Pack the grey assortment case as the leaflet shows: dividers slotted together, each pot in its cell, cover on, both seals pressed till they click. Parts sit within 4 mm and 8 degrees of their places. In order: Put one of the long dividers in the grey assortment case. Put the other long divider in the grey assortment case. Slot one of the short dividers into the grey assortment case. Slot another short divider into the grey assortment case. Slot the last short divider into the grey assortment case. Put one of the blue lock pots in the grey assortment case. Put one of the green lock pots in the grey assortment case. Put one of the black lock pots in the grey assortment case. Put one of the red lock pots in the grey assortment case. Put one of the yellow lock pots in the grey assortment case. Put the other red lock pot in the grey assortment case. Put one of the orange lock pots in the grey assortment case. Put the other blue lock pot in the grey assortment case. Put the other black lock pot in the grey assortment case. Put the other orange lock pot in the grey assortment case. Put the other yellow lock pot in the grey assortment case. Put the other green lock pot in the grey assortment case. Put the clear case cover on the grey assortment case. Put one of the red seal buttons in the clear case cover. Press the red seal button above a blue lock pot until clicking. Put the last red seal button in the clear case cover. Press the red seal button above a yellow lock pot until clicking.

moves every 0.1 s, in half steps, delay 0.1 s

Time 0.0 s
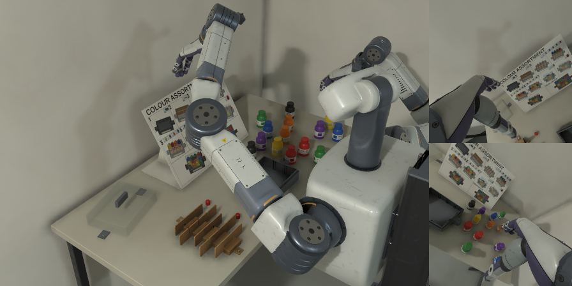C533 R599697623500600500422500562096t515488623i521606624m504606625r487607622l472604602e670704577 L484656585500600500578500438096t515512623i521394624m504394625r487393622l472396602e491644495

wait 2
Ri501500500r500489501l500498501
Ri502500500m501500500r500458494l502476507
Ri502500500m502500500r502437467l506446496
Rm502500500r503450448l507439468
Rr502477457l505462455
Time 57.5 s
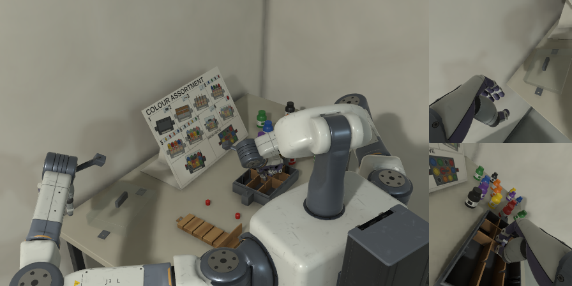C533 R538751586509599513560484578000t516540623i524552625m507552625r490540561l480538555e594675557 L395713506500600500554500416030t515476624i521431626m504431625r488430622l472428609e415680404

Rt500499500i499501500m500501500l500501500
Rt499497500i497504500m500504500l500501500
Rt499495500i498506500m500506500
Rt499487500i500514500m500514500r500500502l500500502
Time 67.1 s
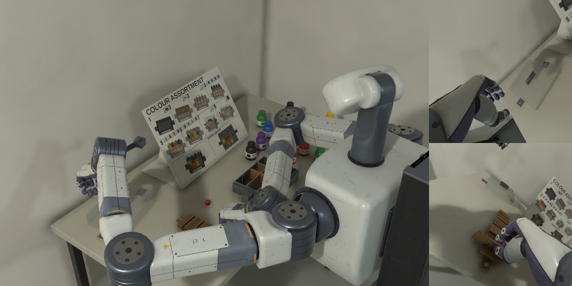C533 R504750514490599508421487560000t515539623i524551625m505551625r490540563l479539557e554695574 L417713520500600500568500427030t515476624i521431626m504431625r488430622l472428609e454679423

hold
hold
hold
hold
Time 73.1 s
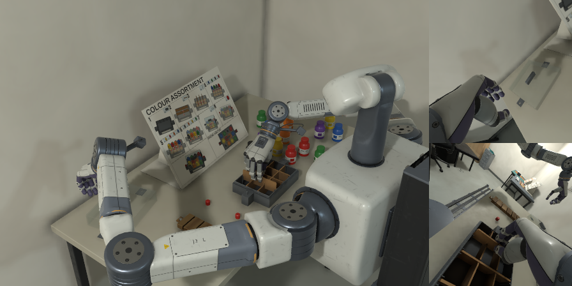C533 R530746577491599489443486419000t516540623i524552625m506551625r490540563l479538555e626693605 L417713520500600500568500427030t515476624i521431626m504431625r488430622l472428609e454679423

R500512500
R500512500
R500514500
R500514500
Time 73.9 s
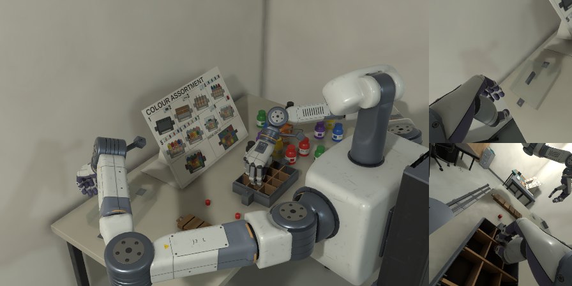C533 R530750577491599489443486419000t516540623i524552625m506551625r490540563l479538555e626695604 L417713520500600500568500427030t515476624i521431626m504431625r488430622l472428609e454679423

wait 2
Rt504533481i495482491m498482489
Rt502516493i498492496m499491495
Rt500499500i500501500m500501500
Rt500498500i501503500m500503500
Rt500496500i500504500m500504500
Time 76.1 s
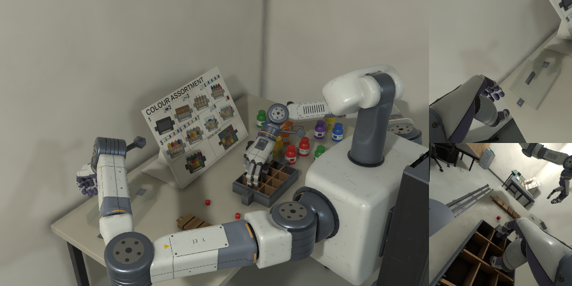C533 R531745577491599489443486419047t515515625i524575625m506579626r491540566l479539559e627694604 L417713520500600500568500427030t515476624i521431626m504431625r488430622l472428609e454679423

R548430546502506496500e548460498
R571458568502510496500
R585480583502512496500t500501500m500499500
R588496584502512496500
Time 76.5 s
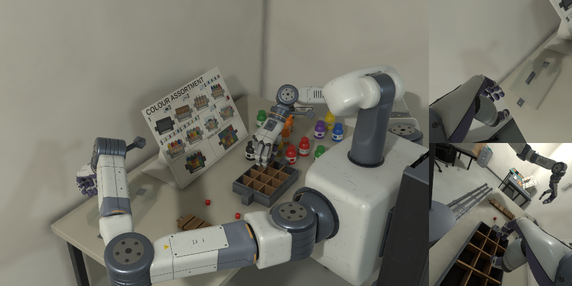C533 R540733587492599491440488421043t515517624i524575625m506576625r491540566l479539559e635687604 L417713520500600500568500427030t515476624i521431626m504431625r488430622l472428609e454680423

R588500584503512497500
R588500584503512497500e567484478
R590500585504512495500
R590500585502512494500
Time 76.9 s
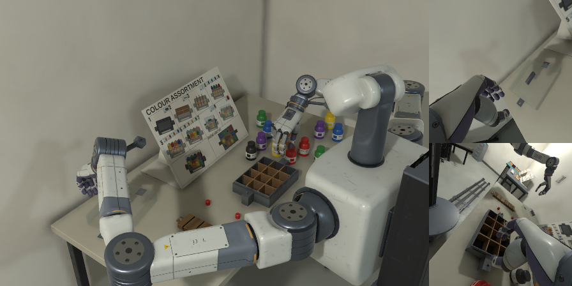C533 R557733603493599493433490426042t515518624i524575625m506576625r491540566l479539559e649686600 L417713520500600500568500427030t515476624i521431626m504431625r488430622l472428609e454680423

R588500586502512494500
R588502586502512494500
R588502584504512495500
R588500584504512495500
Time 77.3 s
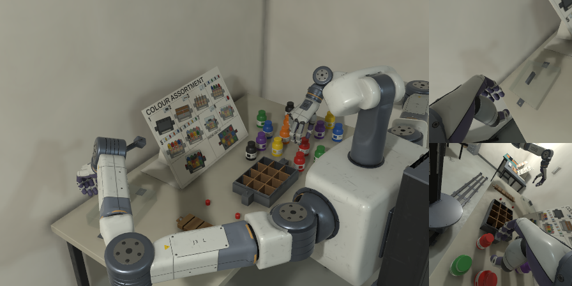C533 R574733619495600495427493432042t515518624i524575625m506575625r491540566l479539559e657684596 L417713520500600500568500427030t515476624i521431626m504431625r488430622l472428609e454680423

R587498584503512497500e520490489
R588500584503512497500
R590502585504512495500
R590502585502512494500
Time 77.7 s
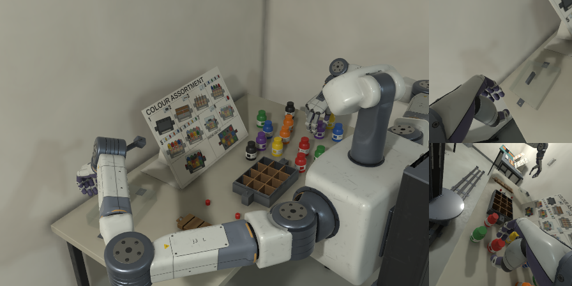C533 R593733637497600498421496438042t515518624i524575625m506575625r491540566l479539559e662683594 L417713520500600500568500427030t515476624i521431626m504431625r488430622l472428609e454679423

R588500586502512494500
R583504582504512495500
R575508574504512495500
R556518553
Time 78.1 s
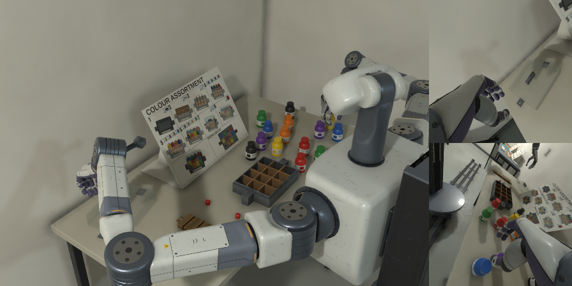C533 R609734653499600499417499445042t515518624i524575625m506575625r491540566l479539559e659684596 L417713520500600500568500427030t515476624i521431626m504431625r488430622l472428609e454679423

R529526529501504498500
R509526510
R499516502
R500506500
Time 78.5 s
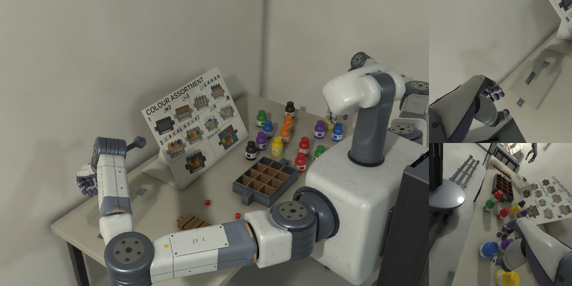C533 R613738657500600500416500446042t515518624i524575625m506575625r491540566l479539559e656685597 L417713520500600500568500427030t515476624i521431626m504431625r488430622l472428609e454679423

hold
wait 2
R498506499t500504500i500496500m500495500
R498512499
R499522497i500496500m500495500e500498500
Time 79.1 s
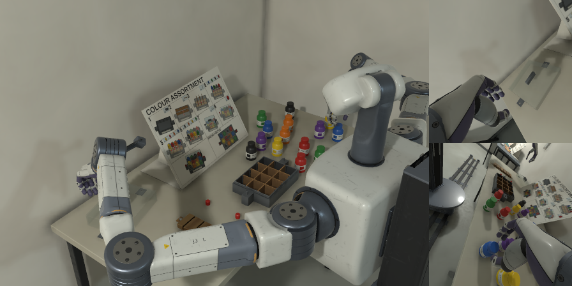C533 R613738657500600500416500446040t515519624i524574625m506574625r491540566l479539559e656685597 L417713520500600500568500427030t515476624i521431626m504431625r488430622l472428609e454679423

R499528497t500503500i500496500m500495500
R500526500t500503500i500496500m500495500
R500522500t500503500i500496500m500495500
Rt500503500i500496500m500495500
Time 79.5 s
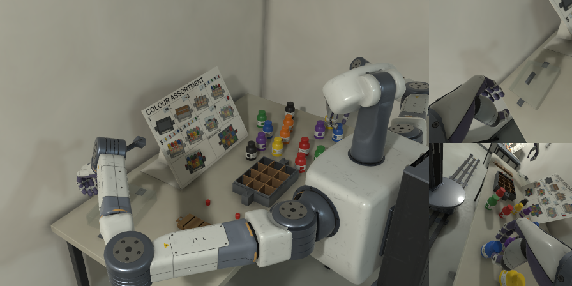C533 R613743656500600500416500446030t515523624i524569625m506567625r491540566l479539559e656685597 L417713520500600500568500427030t515476624i521431626m504431625r488430622l472428609e454679423

Rt500503500i500496500m500495500
Rt499504500i500496500m500498500
Rt499499500i500495500m500501500
Rt500503499i500499499m500498499
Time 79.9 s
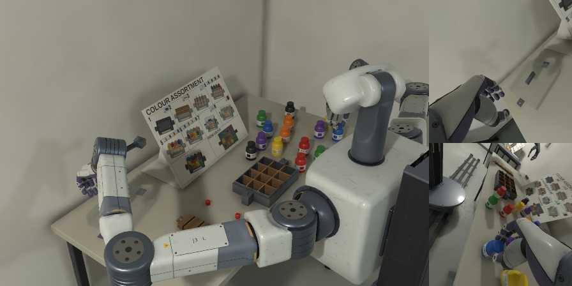C533 R613744656500600500416500446024t515525624i524564625m506564626r491540566l479539559e655686597 L417713520500600500568500427030t515476624i521431626m504431625r488430622l472428609e454679423

Rt501509498i499498499m500494498r499501498l500501499
Rt502512498i499498499r500500497l501500497
Ri499496499r500500497l501501497
Rt501510498r500500497
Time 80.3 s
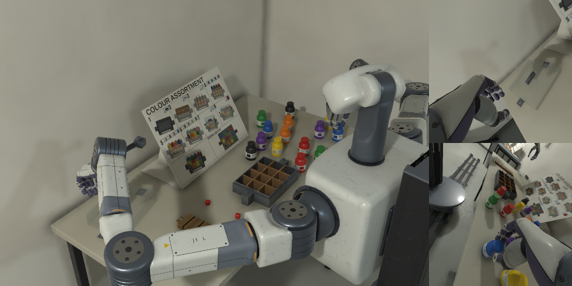C533 R613744656500600500416500446023t516526624i524564625m506563625r490540563l479539557e656686597 L417713520500600500568500427030t515476624i521431626m504431625r488430622l472428609e454679423

R500494500i499495499m500494498r500500497l501500498
R500480500r500500497l500500498
R500454500t500510498r500500497l500500498
R500424500r500500497l500500498
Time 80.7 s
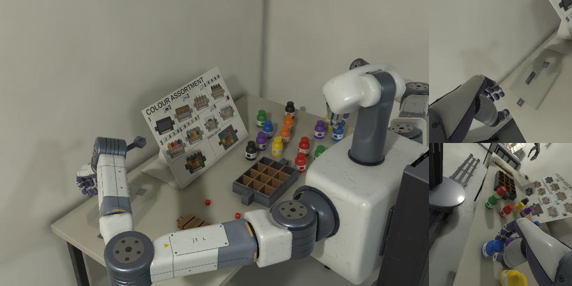C533 R613743656500600500416500446022t516526624i523564625m506563625r490540561l479539555e656686597 L417713520500600500568500427030t515476624i521431626m504431625r488430622l472428609e454679423

R492402492t501511497r500501498l500501498
R479396478501502498500i500495498r500501498l500501498
R459414457502506496500t501513497i500494498m499493497
R437448433503512493500t501513497m499492497r499501499l500501499
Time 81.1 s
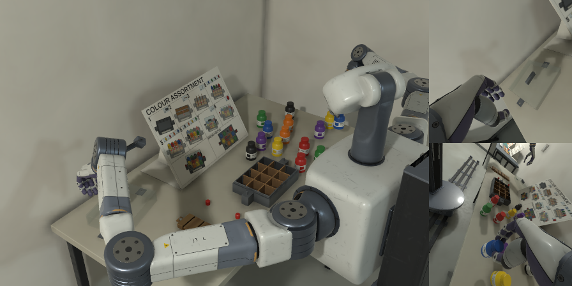C533 R611727655500600500415500447022t516526624i523564625m507563626r491540558l479540552e658681596 L417713520500600500568500427030t515476624i521431626m504431625r488430622l472428609e454679423

R420480415503514493500l500501499
R413496408501514492500m500493497r499501499
R413500408501514492500r500502499
R411502407501514492500
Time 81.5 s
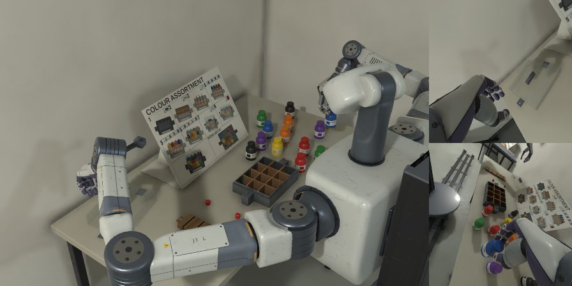C533 R596720639507600502411507455022t516526624i524564625m506562625r490541556l478542551e666680592 L417713520500600500568500427030t515476624i521431626m504431625r488430622l472428609e454679423

R413500408503514493500
R413500408503514493500
R412500409503514493500
R412500409501514492500
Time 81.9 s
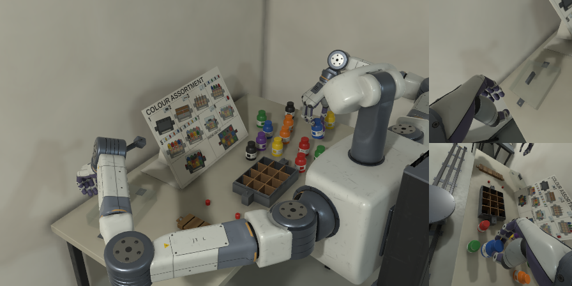C533 R580720621513599503408513463022t516526624i524564625m506562625r490543556l478542551e664680593 L417713520500600500568500427030t515476624i521431626m504431625r488430622l472428609e454679423

R410500409501514492500
R412500409501514492500
R416500411503514493500
R422500418502514494500
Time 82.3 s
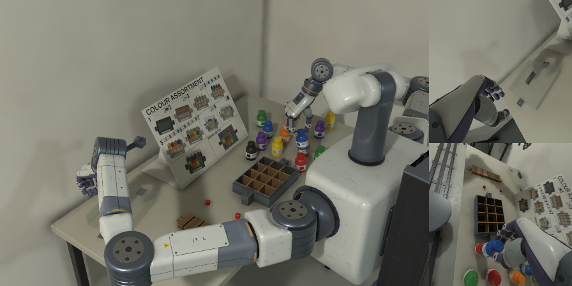C533 R565720606518598503406518470022t516526624i524564625m506562625r490543556l478542551e657681597 L417713520500600500568500427030t515476624i521431626m504431625r488430622l472428609e454679423

R437506433502510494500
R461514458
R482520480
R496516494500502500500
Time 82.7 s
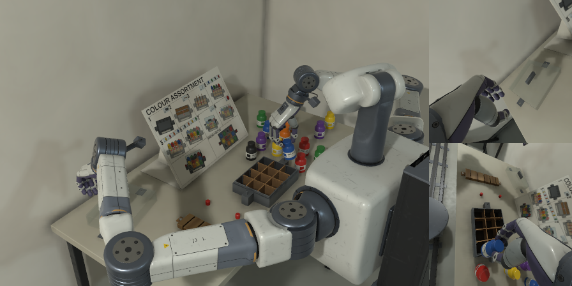C533 R553721593522597504405523477022t516526624i524564625m506562625r490543556l478542551e645682602 L417713520500600500568500427030t515476624i521431626m504431625r488430622l472428609e454679423

R500510500
R499504502
hold
R500502500
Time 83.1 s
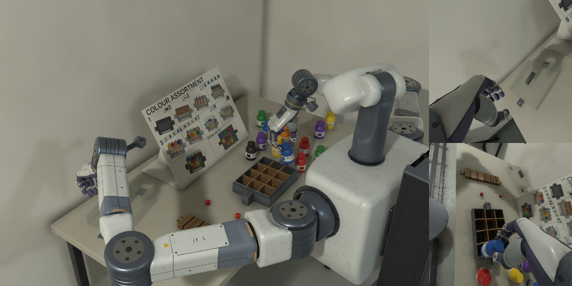C533 R553724592522597504405523478022t516526624i524564625m506562625r490543556l478542551e645683602 L417713520500600500568500427030t515476624i521431626m504431625r488430622l472428609e454679423

hold
hold
hold
R504514500501500503500
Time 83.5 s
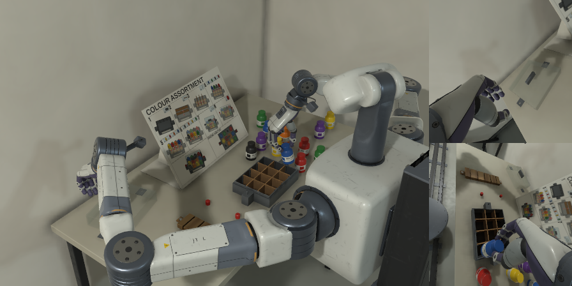C533 R553724592522597504405523478022t516526624i524564625m506562625r490543556l478542551e645683602 L417713520500600500568500427030t515476624i521431626m504431625r488430622l472428609e454679423

R508530501503500503500
R510542502503500503500
R504540500
R502532501
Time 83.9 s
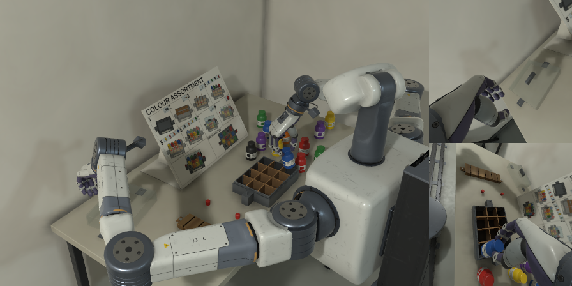C533 R554729592521598505405521478022t516526624i524564625m506562625r490543556l478542551e647684601 L417713520500600500568500427030t515476624i521431626m504431625r488430622l472428609e454679423

R498522499
R494514500
R488508497
R490508498
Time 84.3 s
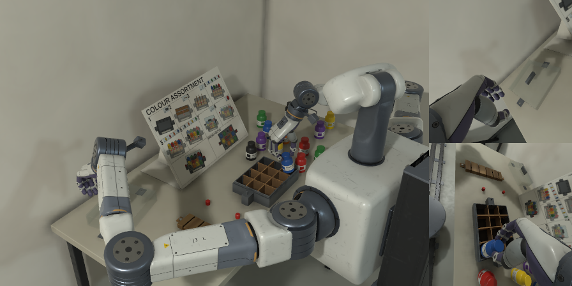C533 R553733592520598505405521478022t516526624i524564625m506562625r490543556l478542551e648686601 L417713520500600500568500427030t515476624i521431626m504431625r488430622l472428609e454679423

R498508499501500503500
R513516501499500513500
R523522503496500524500
R526530504495500533500
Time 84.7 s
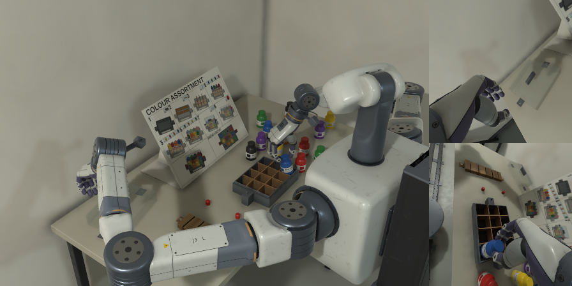C533 R554736592513599504403514478022t516526624i524564625m506562625r490543556l478542551e652687599 L417713520500600500568500427030t515476624i521431626m504431625r488430622l472428609e454679423

R524532504495500533500
R516528502497500523500
R506522500
R500516500
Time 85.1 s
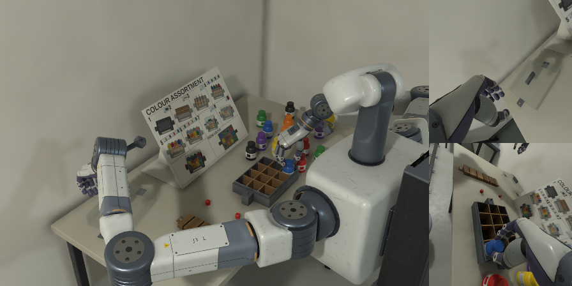C533 R557741593498600502402499478022t516526624i524564625m506562625r490543556l478542551e661687594 L417712520500600500568500427030t515476624i521431626m504431625r488430622l472428609e454679423

R500512500
hold
hold
hold
hold
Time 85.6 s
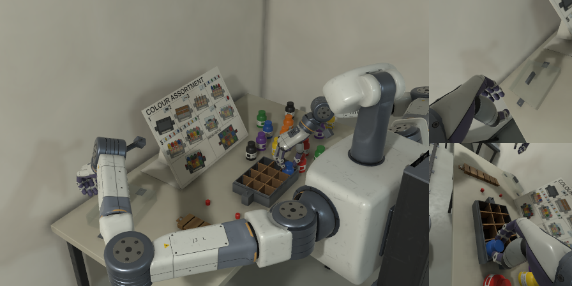C533 R557743593498600502402498478022t516526624i524564625m506563625r490543556l478542551e662688594 L417713520500600500568500427030t515476624i521431626m504431625r488430622l472428609e454679423

R500500500t501507498i499497499m500496498
R500498500t500499500i500499500m500499500
R500492500t500498500i500502500m500502500
R500484500t500496500i500504500m500505500
R500474500t500492500i500511500m500513500r500499502l500499501
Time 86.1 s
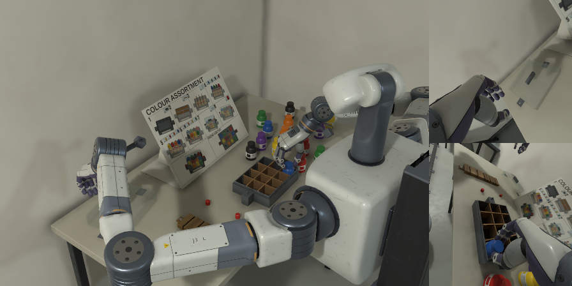C533 R557742593498600502402499478026t516524624i524565625m506564625r490543556l478542551e662687594 L417713520500600500568500427030t515476624i521431626m504431625r488430622l472428609e454679423

R505466504t500493500r500497503l501497503
R523458518t500497500m500507500r500498506l501498505
R547456537498500499500r500499504l500499503
R572470556l500500502
